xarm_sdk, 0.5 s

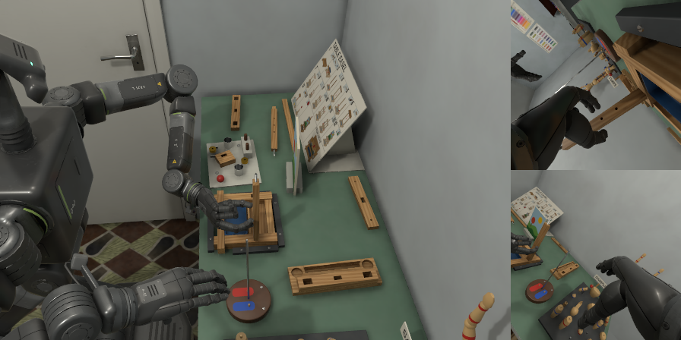R 371 -318 313, 38 18 -91, 82 38 42, 96, tips 15 -12 123, 21 106 124, 4 106 125, -13 107 122, -28 104 102. L 487 19 134, 100 -4 1, 4 100 2, 42, tips 15 -18 124, 24 -75 125, 7 -75 125, -10 -40 66, -22 -40 58. Base. Camera 461 -706 1021, 5 71 -71, 100 -7 0
right.set_servo_cartesian([370.8, -317.8, 313.1, 155.1, -0.3, 114.8])
right.set_gripper_position(850)
right.move_thumb(14.9, -12.0, 123.1)
right.move_index(21.1, 105.6, 124.2)
right.move_middle(4.0, 106.3, 125.3)
right.move_ring(-12.5, 106.7, 121.6)
right.move_little(-28.1, 104.4, 102.2)
left.set_servo_cartesian([487.4, 19.1, 133.9, 65.7, 88.6, 63.4])
left.set_gripper_position(375)
left.move_thumb(15.3, -17.7, 124.5)
left.move_index(23.6, -74.9, 125.3)
left.move_middle(6.7, -75.1, 124.9)
left.move_ring(-9.9, -40.3, 65.5)
left.move_little(-22.0, -39.7, 58.4)
base.move(0.0, 0.0, 0.0)

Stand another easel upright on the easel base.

right.set_servo_cartesian([369.8, -317.4, 313.3, 155.2, -0.3, 114.8])
left.set_servo_cartesian([463.5, 75.8, 133.4, 217.6, 79.9, 223.1])
left.set_gripper_position(371)
left.move_thumb(15.4, -17.8, 124.5)
left.move_index(23.6, -74.8, 125.3)
left.move_middle(6.8, -74.3, 125.4)
left.move_ring(-9.9, -40.3, 65.7)
left.move_little(-21.3, -38.7, 60.0)
base.move(0.0, -0.1, 0.0)
